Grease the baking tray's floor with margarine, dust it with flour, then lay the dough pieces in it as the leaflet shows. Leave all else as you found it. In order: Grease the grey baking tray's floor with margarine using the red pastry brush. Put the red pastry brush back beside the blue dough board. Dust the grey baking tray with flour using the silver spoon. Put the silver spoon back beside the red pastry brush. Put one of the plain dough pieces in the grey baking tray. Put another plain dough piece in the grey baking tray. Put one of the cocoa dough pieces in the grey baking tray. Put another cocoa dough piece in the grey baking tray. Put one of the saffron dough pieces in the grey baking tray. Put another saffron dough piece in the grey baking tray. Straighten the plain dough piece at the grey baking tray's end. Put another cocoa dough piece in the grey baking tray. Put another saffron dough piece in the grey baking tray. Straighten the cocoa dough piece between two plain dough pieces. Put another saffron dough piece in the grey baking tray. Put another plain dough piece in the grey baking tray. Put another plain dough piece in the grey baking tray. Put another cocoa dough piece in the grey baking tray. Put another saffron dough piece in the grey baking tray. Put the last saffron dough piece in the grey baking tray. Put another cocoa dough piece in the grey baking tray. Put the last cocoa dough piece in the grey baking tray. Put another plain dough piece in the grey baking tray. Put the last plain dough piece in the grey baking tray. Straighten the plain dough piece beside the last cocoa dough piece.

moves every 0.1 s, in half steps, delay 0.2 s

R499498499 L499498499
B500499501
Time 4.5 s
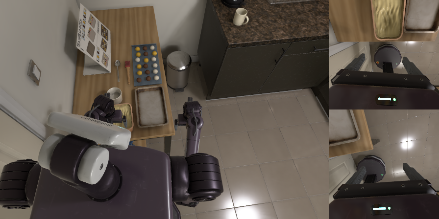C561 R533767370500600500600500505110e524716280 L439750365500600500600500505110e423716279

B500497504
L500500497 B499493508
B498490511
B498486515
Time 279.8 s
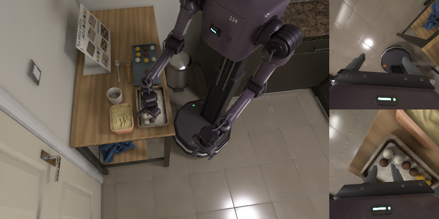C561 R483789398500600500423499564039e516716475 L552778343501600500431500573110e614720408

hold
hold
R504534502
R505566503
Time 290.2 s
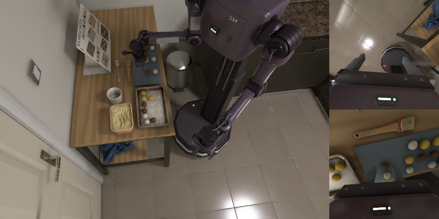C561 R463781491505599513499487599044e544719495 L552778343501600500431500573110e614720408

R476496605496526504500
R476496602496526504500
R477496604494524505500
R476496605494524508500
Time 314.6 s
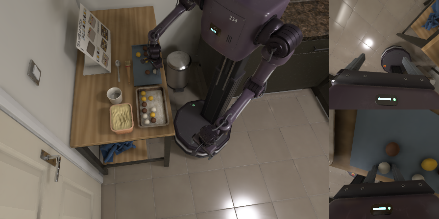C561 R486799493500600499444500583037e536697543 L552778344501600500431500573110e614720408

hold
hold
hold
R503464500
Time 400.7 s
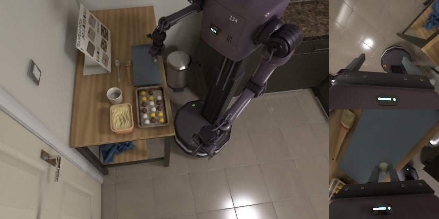C561 R484789507481598497564515576027e566694537 L552777344501600500431500573110e614720408

R514496402508504500500e456522499
R515494403506504495500
R515494400502502490500
R514492399498500483500
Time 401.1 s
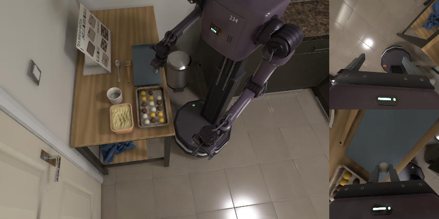C561 R487789484477597503565513575027e561697536 L552778343501600500431500573110e614720408

R514492399496500477500
R512506403494502476500
R510522416494502478500
R508516449496500487500
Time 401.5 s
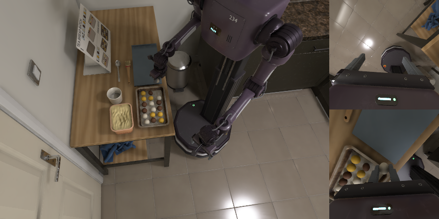C561 R489787462489599503566505575027e557709522 L552778344501600500431500573110e614720408

R504504486
hold
hold
hold
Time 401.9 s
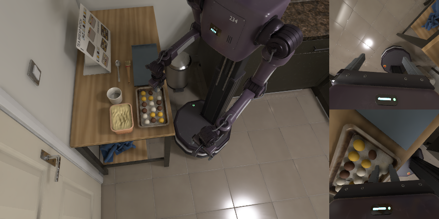C561 R491791449500600501567499574027e556714508 L552778343501600500431500573110e614720408

hold
R499500501
R499500501
hold
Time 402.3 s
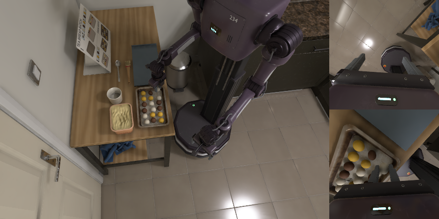C561 R491791450500600500567500574027e556714509 L552778344501600500431500573110e614720408

hold
hold
hold
hold
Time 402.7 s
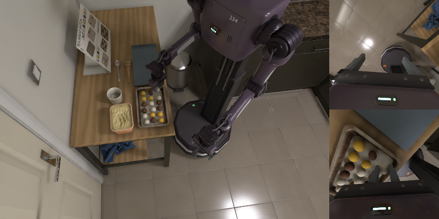C561 R490791450500600500567500574027e556714508 L552778343501600500431500573110e614720408

R501528501
R500554500
R501548501
R500526500499500501509
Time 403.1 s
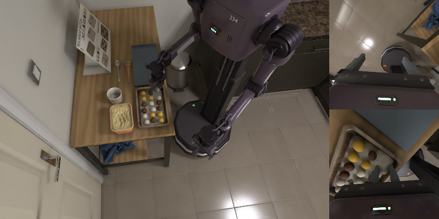C561 R490793450500600500567500574027e555715508 L552778343501600500431500573110e614720408

R501510501
hold
R504500502
hold
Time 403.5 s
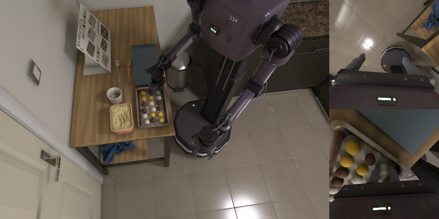C561 R490801449500600500567500574027e552715508 L552778343501600500431500573110e614720408

R501500501
hold
hold
hold
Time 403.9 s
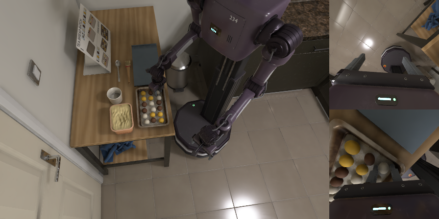C561 R490801449499600500567500574036e553715508 L552778343501600500431500573110e614720408

hold
hold
hold
hold
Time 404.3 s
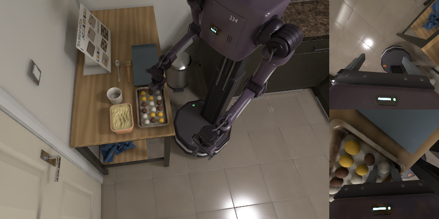C561 R490801450499600500567500574036e553715508 L552778343501600500431500573110e614720408

hold
hold
hold
hold
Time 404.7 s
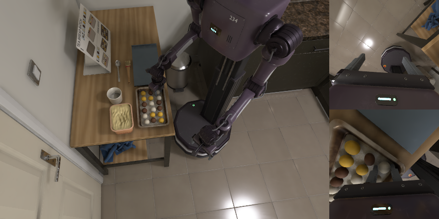C561 R490801449500600500567500574036e553715508 L552778343501600500431500573110e614720408

hold
hold
hold
hold
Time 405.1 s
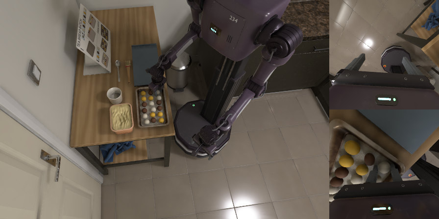C561 R490801449500600500567500574036e553715508 L552778343501600500431500573110e614720408

hold
hold
hold
hold
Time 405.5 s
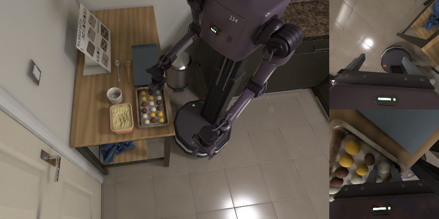C561 R490801449500600500567500574036e553715508 L552778343501600500431500573110e614720408

hold
hold
hold
hold
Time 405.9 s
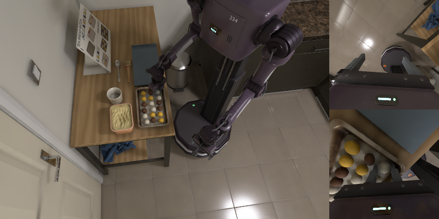C561 R490801449500600500567500574036e553715508 L552778343501600500431500573110e614720408

hold
hold
hold
R501460501
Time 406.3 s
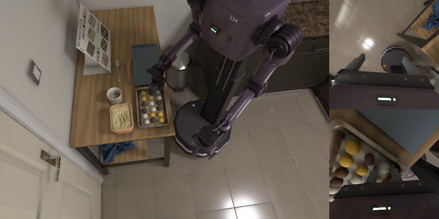C561 R490801450500600500567500574036e553715508 L552778343501600500431500573110e614720408

R500422497500500500534
R495410480502502509500
R494414460505504517500
R493416447506502513500
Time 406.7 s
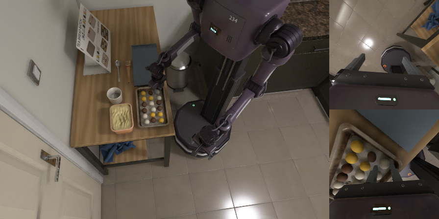C561 R490792449499600500567501574036e555714508 L552778343501600500431500573110e614720408

R492418443507500505500
R489416440499500493500
R492418446491498481500e531522397
R499448469492498485500e533512420
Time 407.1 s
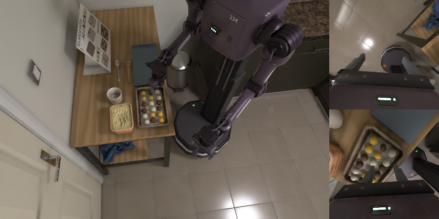C561 R488773438491599504568503573061e543716512 L552778344501600500431500573110e614720408

R503484492497498494500e509504471
Re497502494
hold
hold
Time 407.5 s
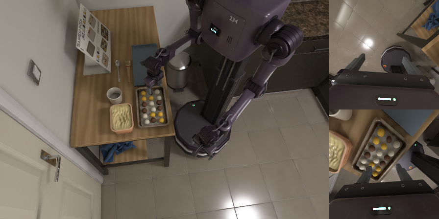C561 R487762430500600500567500574070e548718498 L552778343500600500431500573110e614720408

hold
hold
hold
hold
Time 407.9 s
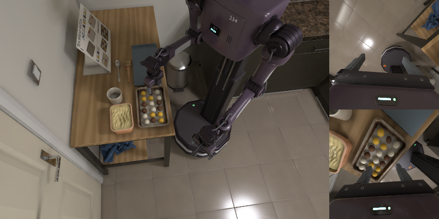C561 R487762431500600500567500574070e548718498 L552778343501600500431500573110e614720408

hold
hold
hold
hold
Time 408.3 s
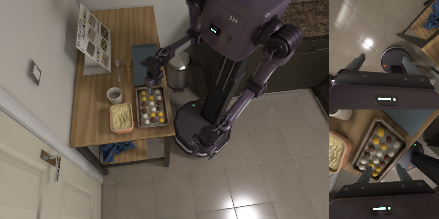C561 R487762431500600500567500574070e548718498 L552778343501600500431500573110e614720408

hold
R504504504501516501497
R508514509503532503500
R514534512503536503500
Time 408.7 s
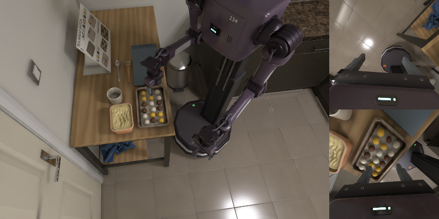C561 R487762431500600500567500574070e548718498 L552778343501600500431500573110e614720408

R516554515503534503497
R517570519500534503500
R516574521499536501497
R513560521499536499500
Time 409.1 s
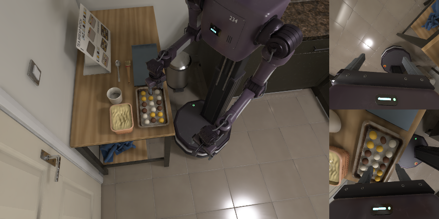C561 R489770433498600502584500555065e546718504 L552778343501600500431500573110e614720408

R512542516497534500497
R508540515497532500500
R505542512496528498497
R503526506496516498500
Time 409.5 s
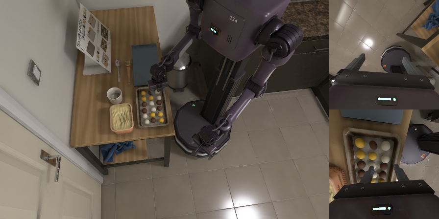C561 R492783437499600502595500530059e549717506 L552778343501600500431500573110e614720408

R501508501500506500497
hold
R500498503500498500497
hold
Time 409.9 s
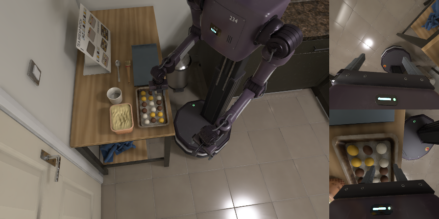C561 R493790438500600500599500516053e552717504 L552778343501600500431500573110e614720408

R501498501499500501497
hold
R501498501500500500497
hold
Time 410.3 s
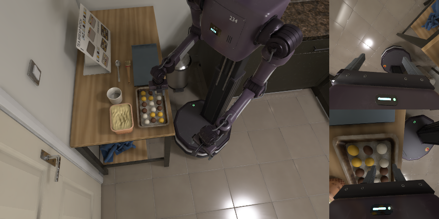C561 R493789438500600500599500517047e552716504 L552778343501600500431500573110e614720408

R501500501500500500497
hold
hold
hold
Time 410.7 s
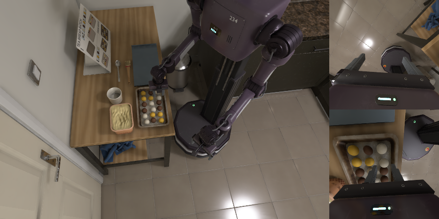C561 R493789438500600500599500517041e552716504 L552778343501600500431500573110e614720408

hold
hold
R500498500500500500497
hold
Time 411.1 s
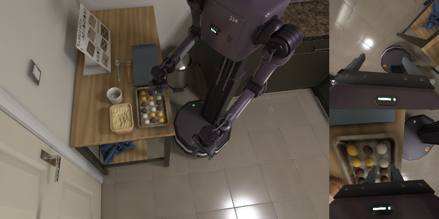C561 R493789438500600500599500517041e552716504 L552778343501600500431500573110e614720408

hold
hold
hold
hold
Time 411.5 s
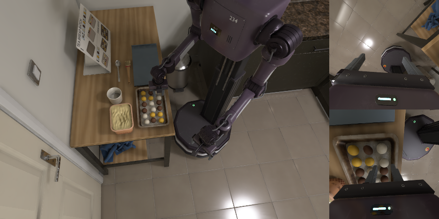C561 R493789438500600500599500517038e552717504 L552778343501600500431500573110e614720408

hold
R501500501
hold
hold
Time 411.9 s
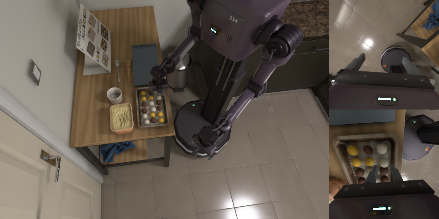C561 R493789438500600500599500517038e552717504 L552778343501600500431500573110e614720408

hold
hold
hold
hold
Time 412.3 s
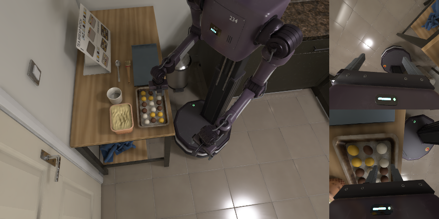C561 R493789438500600500599500517038e552717504 L552778343501600500431500573110e614720408

hold
hold
hold
R499528501500502500500
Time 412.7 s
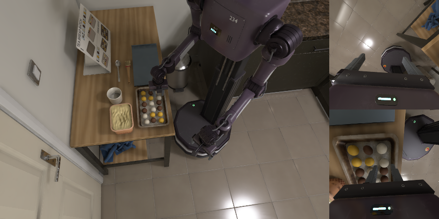C561 R493789438500600500599500517038e552717504 L552778343501600500431500573110e614720408

R499556501500504500500
R500550500
R501530499
R501512501
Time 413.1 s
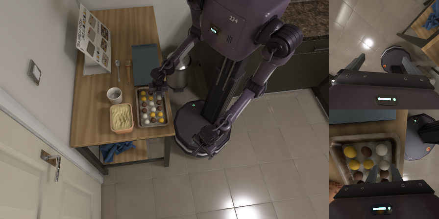C561 R492796438500600500599500515038e552717502 L552778343501600500431500573110e614720408

hold
hold
R501500501500500500497
hold
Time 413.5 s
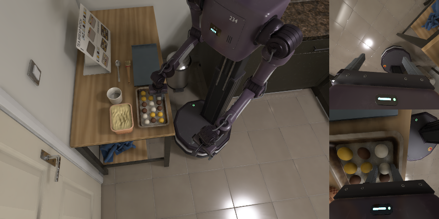C561 R492800438500600500599500515038e552717501 L552778343501600500431500573110e614720408

hold
R500498500499500501497
hold
R501498501500500500497
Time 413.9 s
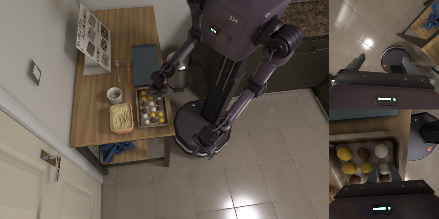C561 R492800438500600500599500515035e551717501 L552778343501600500431500573110e614720408

hold
hold
R501500501500500500497
hold
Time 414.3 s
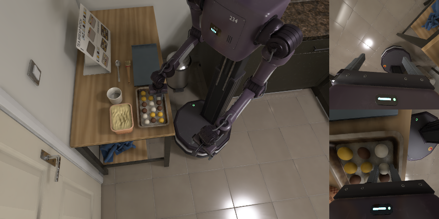C561 R492800438500600500599500515031e552717501 L552778343501600500431500573110e614720408

hold
R501498501500500500497
hold
hold
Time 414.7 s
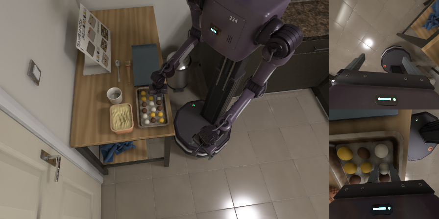C561 R492800438500600500599500515029e552717501 L552778343501600500431500573110e614720408

R500498503500500500497
R500496506
R500494508
R499498511
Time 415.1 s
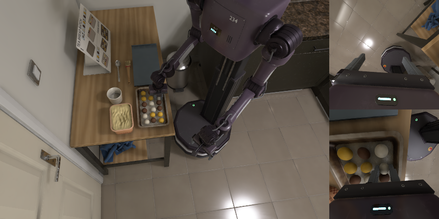C561 R492800438500600500599500515028e552717501 L552778343501600500431500573110e614720408

R499502511
R501502507
R501502504500500500510
hold
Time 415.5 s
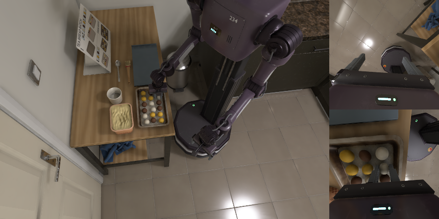C561 R492800440500600500599500515027e552717501 L552778343501600500431500573110e614720408

hold
hold
hold
hold
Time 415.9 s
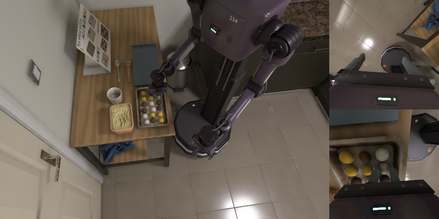C561 R492800440500600500599500515027e553717501 L552778343501600500431500573110e614720408

hold
hold
hold
hold
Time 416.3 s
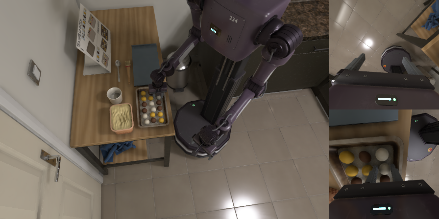C561 R492800440500600500599500515037e553717501 L552778343501600500431500573110e614720408

hold
hold
hold
hold
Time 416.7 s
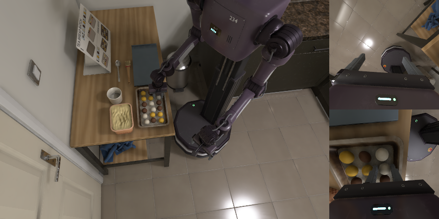C561 R492800440500600500599500515037e553717501 L552778343501600500431500573110e614720408

hold
hold
hold
hold
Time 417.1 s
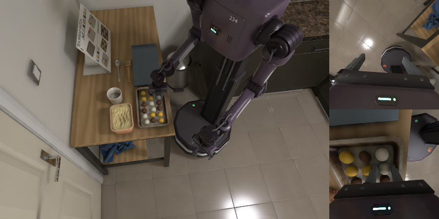C561 R492800440500600500599500515037e553717501 L552778343501600500431500573110e614720408

hold
hold
hold
R501460501
